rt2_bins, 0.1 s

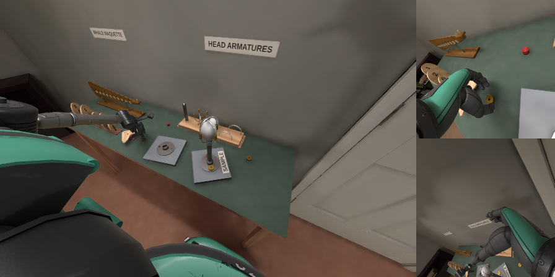R 486 -143 646, 2 98 -20, 100 -3 -3, 96, tips 15 -12 123, 21 106 124, 4 106 125, -13 107 122, -28 104 102. L 435 646 38, 0 1 -100, -63 -77 0, 42, tips 15 -18 124, 24 -75 126, 6 -75 125, -10 -40 66, -21 -39 60. Base. Head 27 43. Camera 103 37 597, 60 33 -73, 45 -89 -3

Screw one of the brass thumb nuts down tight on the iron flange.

0 128 128 128 128 128 128 0 128 128 128 128 128 128 128 128 128 128 128 128 128 128 128 127 129 129 128 128 128 143 128 128 128 128 128 128 128 128 128 128 128 128 128 128 128 128 128 128 128 128
